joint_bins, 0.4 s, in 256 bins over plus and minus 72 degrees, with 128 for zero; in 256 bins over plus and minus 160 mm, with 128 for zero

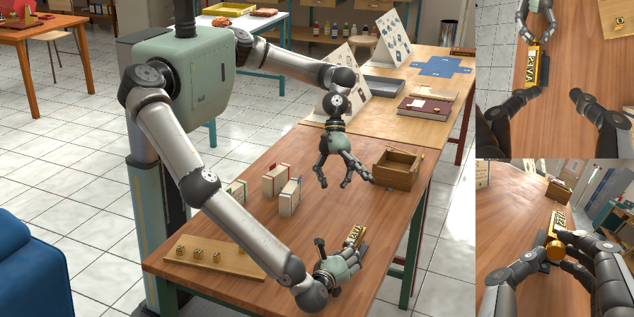R joints 61 28 -97 34 -13 80 105, 637 -130 858, -4 99 -16, 87 11 47, 23, tips 0 -20 144, 23 12 145, 0 21 147, -23 13 145. L joints 63 36 -60 110 -74 -16 150, 540 15 976, 24 -52 -82, -97 -5 -26, 38, tips 0 29 145, 23 -103 129, 0 -27 147, -23 -102 129. Torso joints 749. Base. Camera 1003 -1197 1714, -49 75 -46, 85 53 -3

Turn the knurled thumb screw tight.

130 117 129 107 93 138 187 16 128 128 128 128 128 128 128 126 128 128 128 128 128 128 128 128 128 128 128 76 128 128 128 128 128 128 128 128 128 128 128 128 128 128 128 128
